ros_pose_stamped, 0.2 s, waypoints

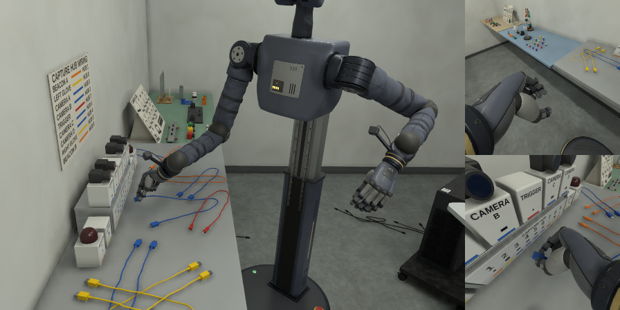R 523 -335 65, 52 -15 -84, -38 -92 -7, 1, tips 15 33 124, 16 59 126, 6 40 64, -9 38 59, -20 38 54. L 265 371 242, 19 -49 -85, -93 -36 0, 30, tips 15 -24 124, 21 -69 125, 4 -69 125, -12 -70 122, -27 -72 109. Base. Camera 1240 690 776, -71 -58 -40, -65 76 5
right_pose: {position: {x: 0.5226, y: -0.3352, z: 0.0654}, orientation: {x: 0.940, y: -0.196, z: 0.278, w: 0.020}}
right_gripper: {position: 0.0015}
right_thumb: {thumb_x: 0.0154, thumb_y: 0.0332, thumb_z: 0.1239}
right_index: {index_x: 0.0157, index_y: 0.0591, index_z: 0.1255}
right_middle: {middle_x: 0.0057, middle_y: 0.0404, middle_z: 0.0641}
right_ring: {ring_x: -0.0094, ring_y: 0.0378, ring_z: 0.0587}
right_little: {little_x: -0.0202, little_y: 0.0382, little_z: 0.0536}
left_pose: {position: {x: 0.2646, y: 0.3709, z: 0.2415}, orientation: {x: 0.795, y: -0.543, z: 0.223, w: 0.153}}
left_gripper: {position: 0.0297}
left_thumb: {thumb_x: 0.0151, thumb_y: -0.0243, thumb_z: 0.1245}
left_index: {index_x: 0.0209, index_y: -0.0690, index_z: 0.1251}
left_middle: {middle_x: 0.0041, middle_y: -0.0689, middle_z: 0.1254}
left_ring: {ring_x: -0.0124, ring_y: -0.0697, ring_z: 0.1217}
left_little: {little_x: -0.0273, little_y: -0.0721, little_z: 0.1091}
base: {forward: 0.0000, left: 0.0000, turn_left: 0.000}

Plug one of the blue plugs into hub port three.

right_pose: {position: {x: 0.5225, y: -0.3593, z: 0.0700}, orientation: {x: 0.907, y: -0.315, z: 0.272, w: 0.061}}
right_gripper: {position: 0.0000}
right_thumb: {thumb_x: 0.0208, thumb_y: 0.0720, thumb_z: 0.1027}
right_index: {index_x: 0.0248, index_y: 0.0189, index_z: 0.1006}
right_middle: {middle_x: 0.0055, middle_y: 0.0403, middle_z: 0.0640}
right_ring: {ring_x: -0.0097, ring_y: 0.0375, ring_z: 0.0582}
right_little: {little_x: -0.0194, little_y: 0.0383, little_z: 0.0540}
left_pose: {position: {x: 0.2639, y: 0.3715, z: 0.2412}, orientation: {x: 0.796, y: -0.542, z: 0.221, w: 0.154}}
left_gripper: {position: 0.0293}
left_thumb: {thumb_x: 0.0152, thumb_y: -0.0243, thumb_z: 0.1245}
left_index: {index_x: 0.0209, index_y: -0.0687, index_z: 0.1256}
left_middle: {middle_x: 0.0041, middle_y: -0.0692, middle_z: 0.1254}
left_ring: {ring_x: -0.0124, ring_y: -0.0696, ring_z: 0.1217}
left_little: {little_x: -0.0273, little_y: -0.0720, little_z: 0.1091}
base: {forward: -0.0013, left: 0.0000, turn_left: 0.000}
